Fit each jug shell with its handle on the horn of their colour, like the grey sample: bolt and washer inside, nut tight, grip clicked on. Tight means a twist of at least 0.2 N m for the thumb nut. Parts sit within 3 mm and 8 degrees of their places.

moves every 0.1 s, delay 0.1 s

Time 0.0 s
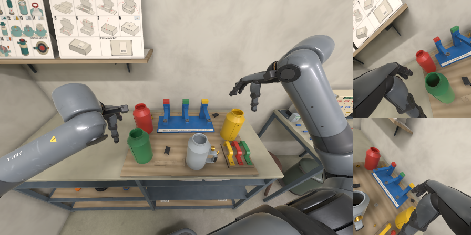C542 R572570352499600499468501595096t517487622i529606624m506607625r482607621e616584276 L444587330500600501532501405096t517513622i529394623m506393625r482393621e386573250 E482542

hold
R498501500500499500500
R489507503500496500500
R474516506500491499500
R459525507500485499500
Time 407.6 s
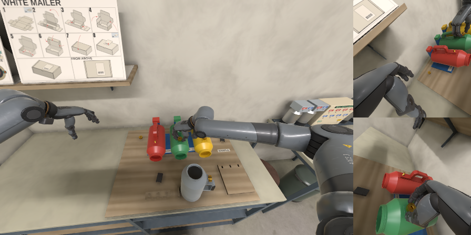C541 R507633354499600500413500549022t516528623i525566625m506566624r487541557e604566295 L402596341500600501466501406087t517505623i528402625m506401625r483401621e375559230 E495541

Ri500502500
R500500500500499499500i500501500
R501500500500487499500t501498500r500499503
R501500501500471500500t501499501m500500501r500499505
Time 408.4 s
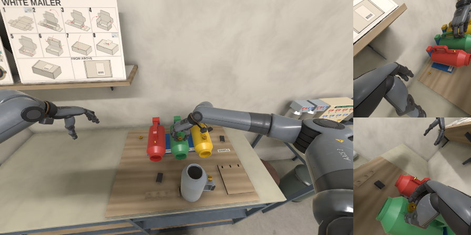C541 R508633354500600500400500490027t517525623i525568625m506568625r487540563e595567302 L402596341500600501466501406087t517505623i528402625m506401625r483401621e375559230 E495541

R500499501500447500500t500501500i500499500m500498500r500500503
R500500500499446500500t500504500i500496500m500495500r500500502
R499500500500448500500i500496500m500495500
R499499500500472499500t500504500i500495500m500496500
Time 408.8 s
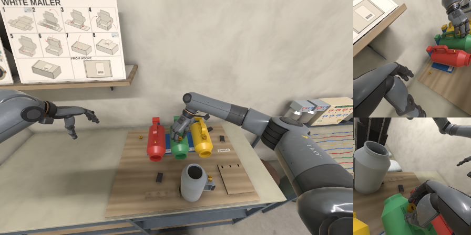C541 R507633354499600499435499424022t517527623i525566625m506565625r487540566e574569310 L402596341500600501466501406087t517505623i528402625m506401625r483401621e375559230 E495541

R500499500500504499500t501514496i500494498m500494497r500500499
R502500499500531499500t504534486i499485494m500485492r500500497e531499491
R503500499500547499500t506544477i498479491m500480489
R502499499500554500500t506540479i498480492m500481490r500500497
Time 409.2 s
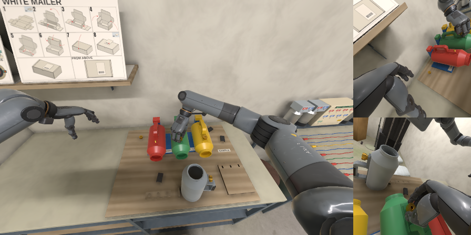C541 R508633354500600500425500434016t517530623i525563624m506563624r487540565e583569307 L402596341500600501466501406087t517505623i528402625m506401625r483401621e375559230 E495541

R501499499500555500500t506539480i498479492m500480491r500500497e548492478
R500499499500550500500t506537482i498480492m500481491
R500499499501545500500t505533486i499482494m500483493r500500497
R500499499501541500500t503523492i499488497m500489496
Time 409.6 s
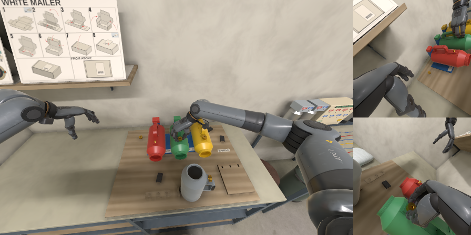C541 R508633354501600499400501504016t516531623i525563624m506563624r487540561e600565299 L402596341500600501466501406087t517505623i528402625m506401625r483401621e375559230 E495541

R501499498500534501500t501507498i500497499m500497499r500500501
R500499498500524501500t500500499i500501500m500500499
R500500499500503500500t500499500m500501500
R501500500501483500500t500499500i500502500m500501500
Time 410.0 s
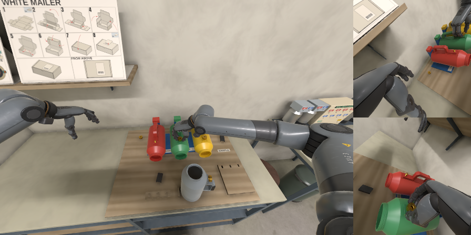C541 R507633354500600499410500544020t516529623i525565625m506565624r487540561e603565296 L402596341500600501466501406087t517505623i528402625m506401625r483401621e375559230 E495541

R501500500501469500500t500498500i500502500m500502500
R500500501500462500500t500497500i500503500m500503500
R500500500500457500500i500503499m500503499
R500499500500451500500i500501500
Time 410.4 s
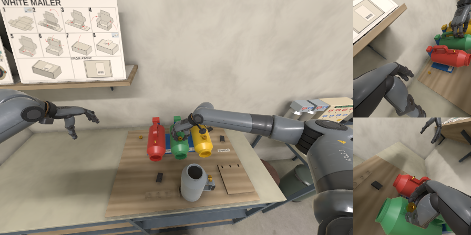C541 R508633354500600500400500498025t516527623i525568625m506568624r487540562e596566301 L402596341500600502466501406087t517505623i528402625m506401625r483401621e375559230 E495541

R500499500500447500500t501498500m500500501r500500502
R499500500500445500500m500500501r500500504e448503523
R499500500500450499500t501504501i500497500m500497501r500500505
R499499500500461499500t500504501i500495500m500495500r500500503
